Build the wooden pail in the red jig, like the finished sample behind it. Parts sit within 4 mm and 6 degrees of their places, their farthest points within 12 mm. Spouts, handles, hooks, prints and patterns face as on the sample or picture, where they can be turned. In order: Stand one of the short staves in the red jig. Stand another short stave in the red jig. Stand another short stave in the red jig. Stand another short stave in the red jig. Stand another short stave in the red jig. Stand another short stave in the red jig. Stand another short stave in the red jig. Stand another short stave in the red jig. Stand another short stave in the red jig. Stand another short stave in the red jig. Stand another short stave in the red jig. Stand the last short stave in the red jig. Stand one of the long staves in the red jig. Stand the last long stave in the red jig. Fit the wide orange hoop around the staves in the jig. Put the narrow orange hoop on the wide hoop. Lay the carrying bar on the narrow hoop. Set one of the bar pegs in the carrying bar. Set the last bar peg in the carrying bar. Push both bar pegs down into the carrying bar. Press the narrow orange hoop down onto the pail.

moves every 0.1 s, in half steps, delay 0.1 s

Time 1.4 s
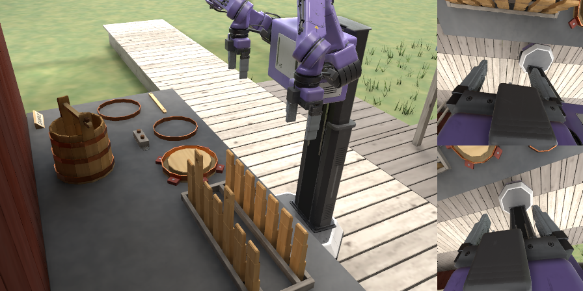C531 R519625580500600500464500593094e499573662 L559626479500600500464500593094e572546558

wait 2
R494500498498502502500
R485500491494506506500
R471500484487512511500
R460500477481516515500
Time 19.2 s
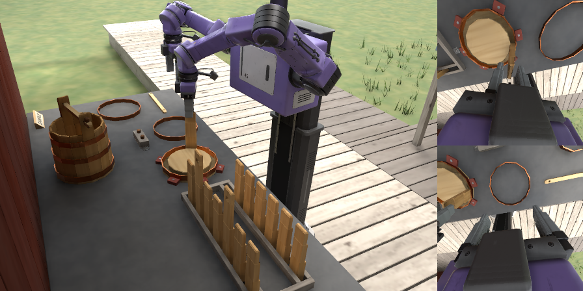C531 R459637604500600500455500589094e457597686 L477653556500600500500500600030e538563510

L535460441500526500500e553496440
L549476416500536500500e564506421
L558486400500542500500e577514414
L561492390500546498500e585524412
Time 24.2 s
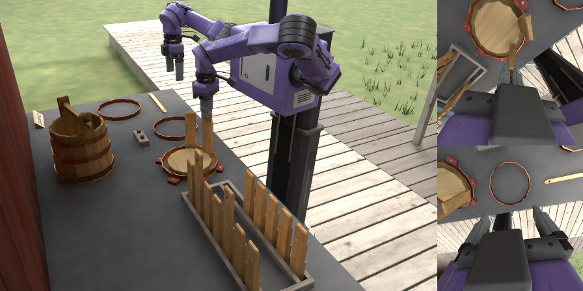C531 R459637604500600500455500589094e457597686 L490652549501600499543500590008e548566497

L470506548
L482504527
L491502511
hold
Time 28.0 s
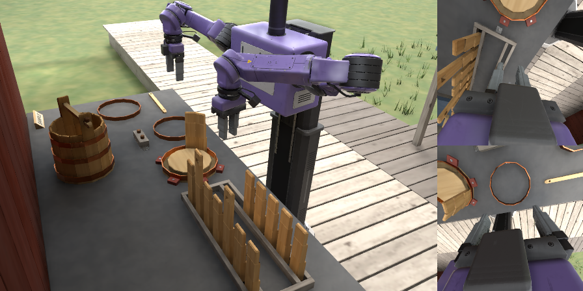C531 R459637603500600500455500589094e457597686 L513645497499600501577500564030e595587473

L556498378498528498500
L551506390498524500500
L544520405498520500500
L531542434498514498500
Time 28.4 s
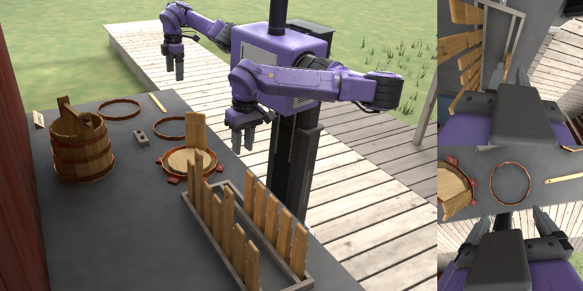C531 R459637604500600500455500589094e457597686 L522645476499600501587500550030e607596473

L519558459498510498500
L510566481
L503560492
L500548498
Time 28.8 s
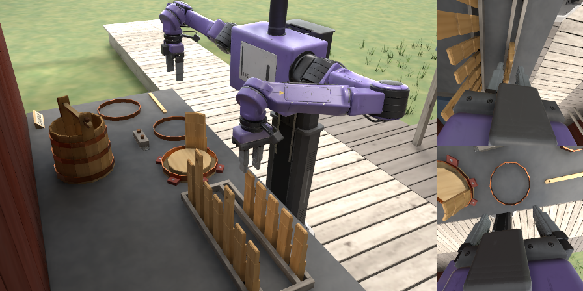C531 R459637604500600500455500589094e457597686 L526656469500600500589500545030e609601473

L500536500
L500520500
hold
hold
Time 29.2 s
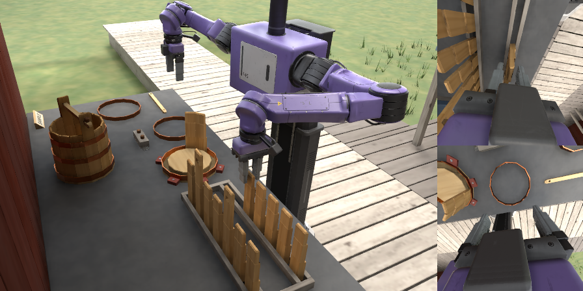C531 R459637604500600500455500589094e457596686 L526661469500600500589500545030e609602473

hold
L500500500500500500470
hold
hold
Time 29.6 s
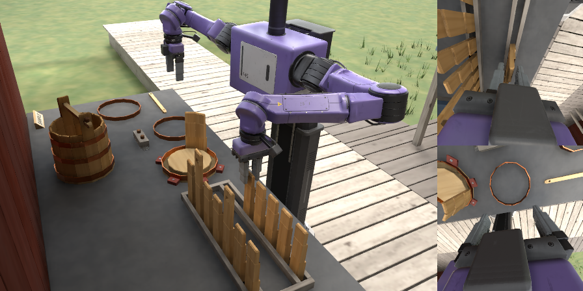C531 R459637604500600500455500589094e457596686 L526661469500600500589500545008e609602473

hold
L500498500
L500490500
L500474500
L500448502
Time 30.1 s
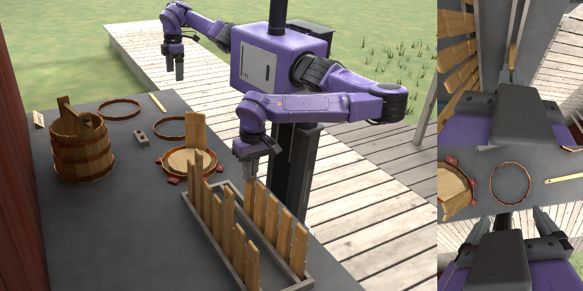C531 R459637603500600500455500589094e457596686 L526659469500600500589500545008e609601473

L498428504
L492424519500498500500
L487436539500496500500e484478499
L475462568500494500500
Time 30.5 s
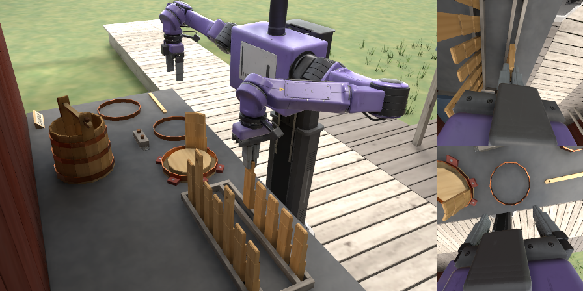C531 R459637604500600500455500589094e457596686 L525647472500600500589500546008e608597473

L467486592500492500500
L459504611500492500500
L456510621500490500500
L454512625502490500500
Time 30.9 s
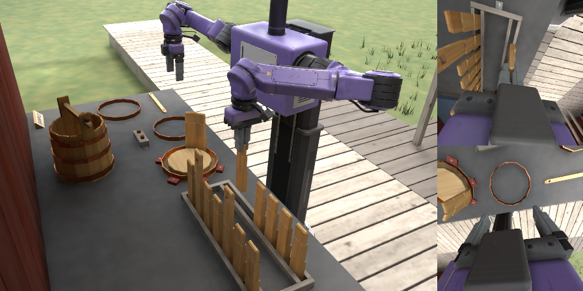C531 R459637603500600500455500589094e457596686 L518646490500600499586500551008e600590473

L454512625502490500500e413448505
L454514625502490500500e405450510
L454514625502488500500e398452518
L454514625502488502500e393452530
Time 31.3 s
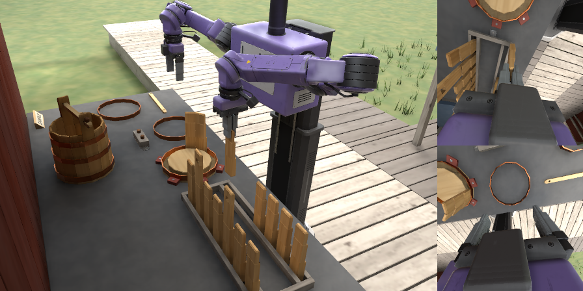C531 R459637603500600500455500589094e457596686 L510648512501600499583499556008e583580475

L452512625502490502500e391454539
L454512625502490502500e390458547
L452512623502490500500e387466555
L453514611502492500500e397476558
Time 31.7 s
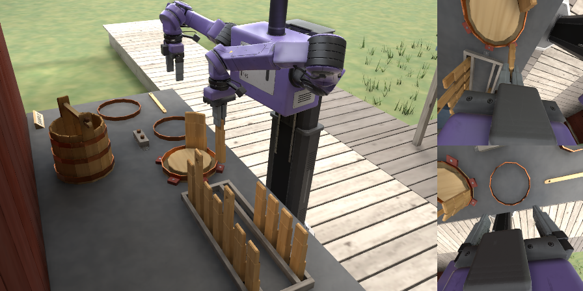C531 R459637604500600500455500589094e457596686 L501650535501600499579500562008e563572483

L454514595502494502500e409486555
L463512567e436494543
L473506542e458498529
L484504519
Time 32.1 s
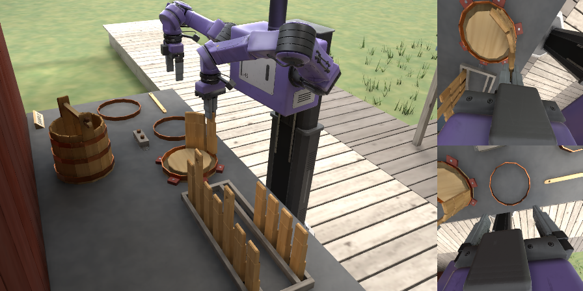C531 R459637604500600500455500589094e457596686 L494653549500600500577500564008e549570491

L493500507500500500500
hold
hold
L500500500
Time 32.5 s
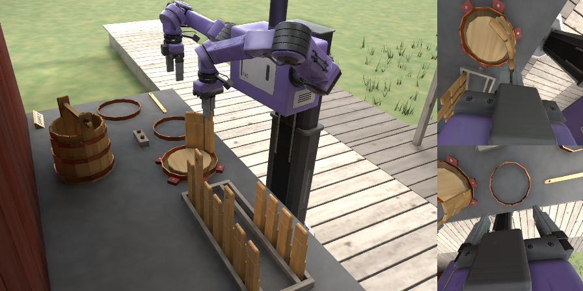C531 R459637604500600500455500589094e457596686 L493653550500600500577500564008e548570492

L500502500
L498506502
L496512504500500502500
L496520504
L498526502
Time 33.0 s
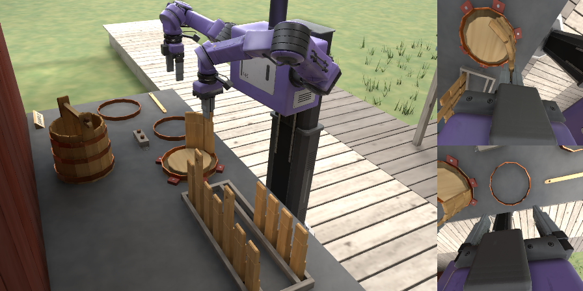C531 R459637604500600500455500589094e457596686 L493654550500600500577500564008e547570493

L500528500
L500524498
hold
L500506500
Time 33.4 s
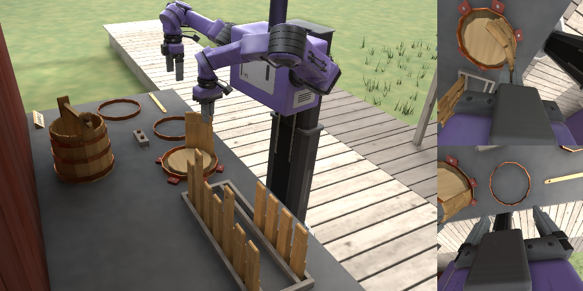C531 R459637604500600500455500589094e457596686 L493659550500600500577500564008e545572493

hold
hold
L500500500500500500522
hold
hold
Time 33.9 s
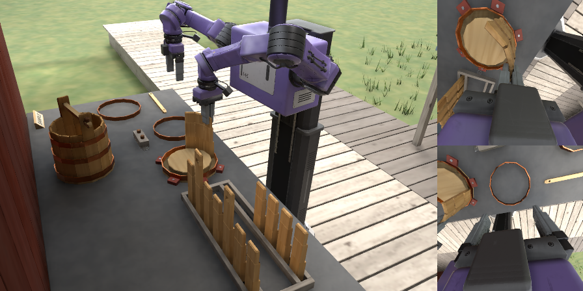C531 R459637604500600500455500589094e457596686 L493659550500600500577500564030e545572493

L500500500
L500494500
L500484500
L502466496e517494493
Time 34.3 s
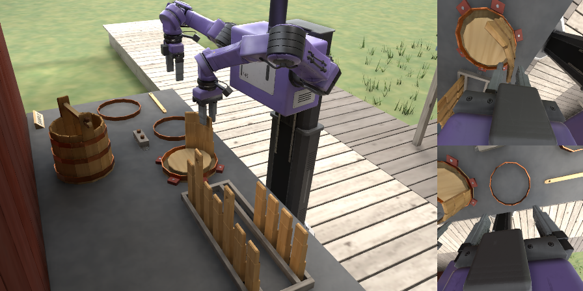C531 R459637604500600500455500589094e457596686 L493659550500600500577500564030e546571493

L505448488
L515444469500502500500
L525452444500504500500
L537470417500506500500
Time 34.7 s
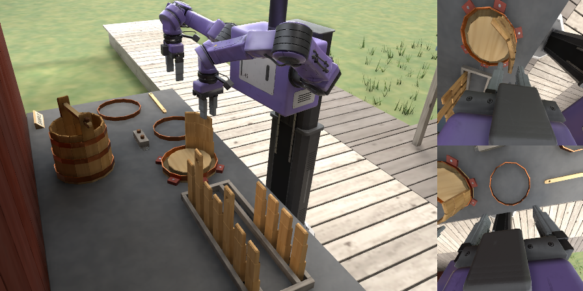C531 R459637604500600500455500589094e457597686 L495649545499600500578501563030e553569490

L544484395500508498500e593524439
L549492384500508498500e601538438
L552496380500508498500e607544444
L552496380500508500500e608546456
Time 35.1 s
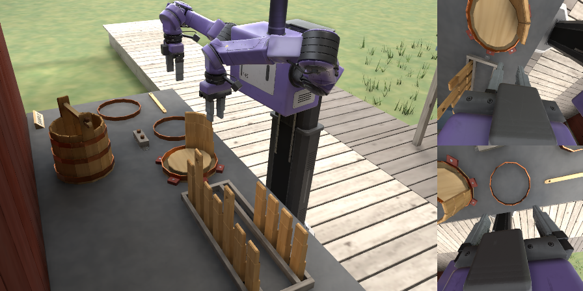C531 R459637604500600500455500589094e457597686 L502647528500600500580500560030e571575479

L552496382498508500500e607548464
L552496380498508498500e602552474
L552496380498508498500e594554483
L550496380500508498500e589556489
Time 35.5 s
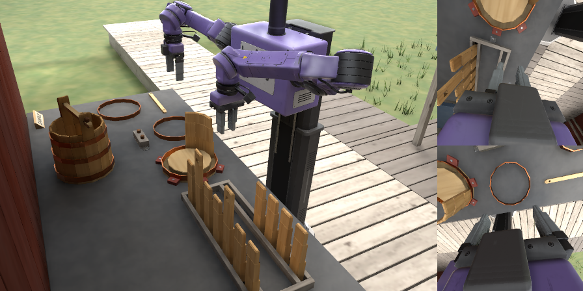C531 R459637604500600500455500589094e457597686 L511646507499600501583500556030e591584473

L550496380498508498500e583556495
L552496378498508498500
L552496378498508498500
L552496380498508500500
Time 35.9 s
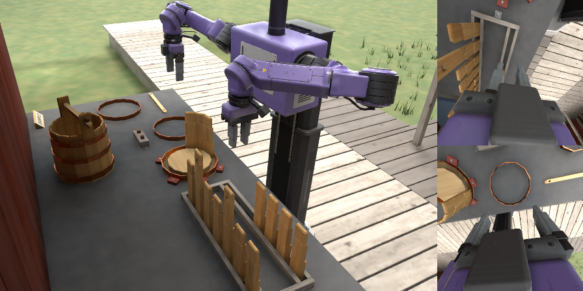C531 R459637604500600500455500589094e457597686 L520645485500600501586500551030e605594473

L552496380498508500500
L549504388498508498500
L542516401498506498500
L530536426498504498500
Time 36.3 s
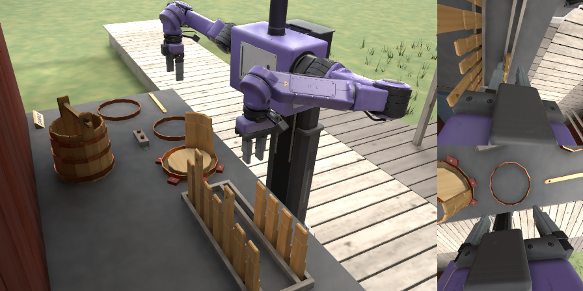C531 R459637603500600500455500589094e457597686 L530645462500600501589500546030e612601474

L520554451
L510562475
L505562490
L500552498
